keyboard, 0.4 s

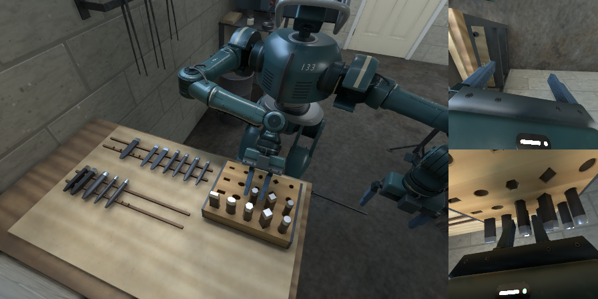R 93 552 334, -26 71 -65, 93 1 -36, 34. L 447 550 279, 0 100 0, 85 0 -53, 110. Base. Camera 664, 1 74 67, 100 -1 0

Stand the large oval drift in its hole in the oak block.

R> d1 r31 w1
